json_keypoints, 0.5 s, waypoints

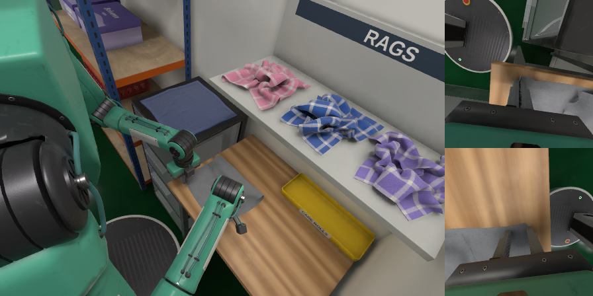R 401 -181 813, 1 0 -100, -98 -20 -1, 32. L 355 28 813, 0 0 -100, 98 19 0, 2. Base. Camera 188 -430 1575, 38 54 -76, 87 -48 9
{"right": {"points": [400.4, -181.5, 933.4, 426.5, -176.3, 813.6, 375.5, -186.5, 813.3]}, "left": {"points": [354.9, 28.5, 933.2, 365.5, 30.3, 813.2, 344.0, 26.1, 813.2]}, "base": [0.0, 0.0, 0.000]}

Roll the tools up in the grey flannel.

{"right": {"points": [402.5, -181.6, 930.6, 422.5, -177.7, 810.6, 383.1, -185.5, 810.5]}, "left": {"points": [355.2, 28.8, 930.5, 366.0, 30.8, 810.5, 343.6, 26.5, 810.5]}}
